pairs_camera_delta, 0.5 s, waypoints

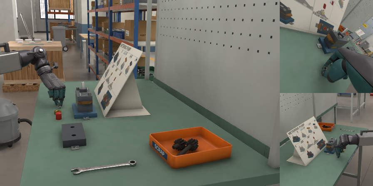R -364 43 1229, -3 96 26, 82 18 -55, 0, tips 15 39 122, 16 62 122, 6 34 82, -8 30 72, -17 30 63. Base. Camera 388, 3 -96 -26

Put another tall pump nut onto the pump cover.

position x=+2 y=-42 z=-11 rotation rx=-0.2 ry=-0.4 rz=-0.6 grip=+1 thumb thumb_x=+2 thumb_y=+12 thumb_z=-5 index index_x=+2 index_y=-11 index_z=-3 middle middle_x=+0 middle_y=-2 middle_z=-7 ring ring_x=+0 ring_y=-2 ring_z=-7 little little_x=+0 little_y=+1 little_z=-6 | base forward=+0 left=+0 turn_left=+0.0
